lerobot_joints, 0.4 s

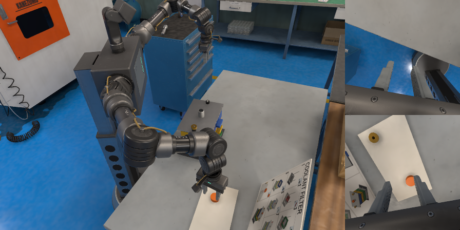R joints 118 68 -134 97 -71 8 -120, 443 -547 163, -1 0 -100, -84 54 1, 45. L joints 125 45 -126 108 -73 20 -52, 498 359 277, 0 0 -100, -35 -94 0, 35. Torso joints 796. Base. Camera 379 -1093 1041, -8 76 -64, 100 2 -9
{"right_j1.pos": 117.9, "right_j2.pos": 67.6, "right_j3.pos": -134.0, "right_j4.pos": 97.4, "right_j5.pos": -71.1, "right_j6.pos": 8.2, "right_j7.pos": -120.4, "right_grip.pos": 41, "left_j1.pos": 124.9, "left_j2.pos": 44.7, "left_j3.pos": -125.8, "left_j4.pos": 107.8, "left_j5.pos": -73.3, "left_j6.pos": 20.0, "left_j7.pos": -52.0, "left_grip.pos": 32, "t1.pos": 796.3, "forward.pos": 0.0, "left.pos": 0.0, "turn_left.pos": 0.0}

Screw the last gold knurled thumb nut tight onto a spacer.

{"right_j1.pos": 105.6, "right_j2.pos": 70.6, "right_j3.pos": -127.2, "right_j4.pos": 83.0, "right_j5.pos": -68.4, "right_j6.pos": 7.6, "right_j7.pos": -129.0, "right_grip.pos": 41, "left_j1.pos": 124.7, "left_j2.pos": 44.7, "left_j3.pos": -125.8, "left_j4.pos": 107.7, "left_j5.pos": -73.2, "left_j6.pos": 19.9, "left_j7.pos": -52.0, "left_grip.pos": 32, "t1.pos": 797.2, "forward.pos": 0.0, "left.pos": 0.0, "turn_left.pos": 0.0}
